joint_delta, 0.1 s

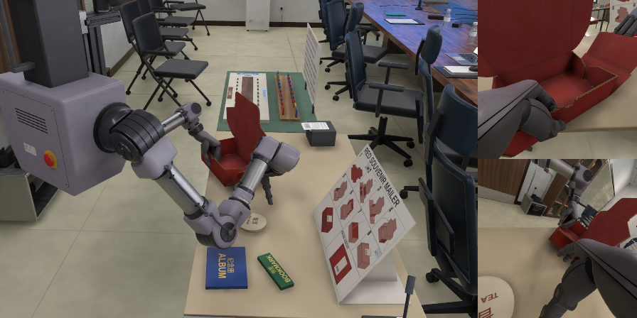R joints 18 22 104 57 -95 -46, 512 -274 843, 4 5 -100, 45 89 6, 96, tips 15 -18 121, 26 111 122, 5 110 124, -17 111 119, -41 107 100. L joints 43 -13 57 24 -85 -19, 613 27 807, -37 -26 -89, -78 61 14, 0, tips 15 -38 124, 21 -51 125, 5 -50 125, -11 -48 121, -28 -49 109. Torso joints 396. Base. Camera -587 -957 1664, 72 51 -47, 58 -81 1

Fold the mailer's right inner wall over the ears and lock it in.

R514486508505495516500t500501500i499489503m500490501r501489503l502491506 L496500497497502498500t505461478i498522489m500506497r501507496l500500500 B500500500
